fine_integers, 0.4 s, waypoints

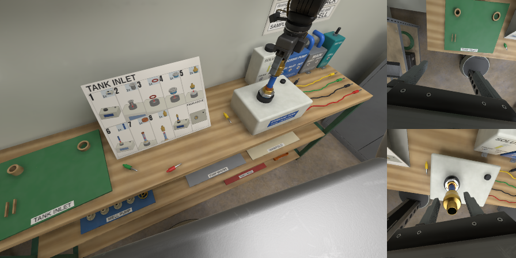R 541 -470 262, 0 0 -100, 48 -88 0, 58. L 355 534 381, 0 0 -100, 0 -100 0, 110. Base. Camera 119 -21 642, 55 -17 -82, -30 -95 0
54141,-46999,26245,-30412,-7774,-46,5781,35458,53428,38144,31412,-2,-1,11000,0,0,0

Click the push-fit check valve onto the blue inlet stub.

53645,-46612,30621,-30419,-7777,-11,5781,35480,53411,38126,31414,-3,-3,11000,0,0,-1
